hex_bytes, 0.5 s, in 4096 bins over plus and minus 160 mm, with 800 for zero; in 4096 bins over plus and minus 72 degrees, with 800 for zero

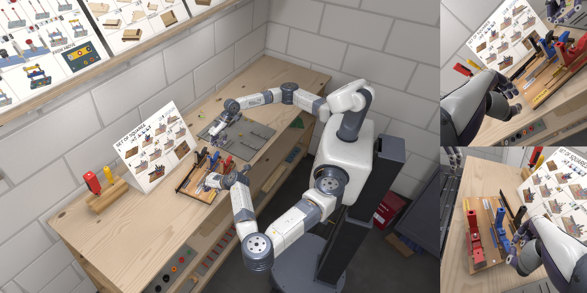R -14 1140 1171, 12 95 -29, -93 0 -38, 0, tips 17 34 106, 19 56 108, 6 43 68, -10 41 60, -21 40 54. L -33 1116 872, -14 98 12, 76 18 -62, 18, tips 15 -31 124, 21 -64 125, 4 -63 125, -12 -64 122, -27 -66 110. Base. Camera 1253, 0 70 72, 100 1 0

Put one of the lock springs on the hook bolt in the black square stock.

800800800800800800FFF800800800800800800800800800800800800800800800800800800800800800CF180080080080080080080080080080080080080080080083F8FA800
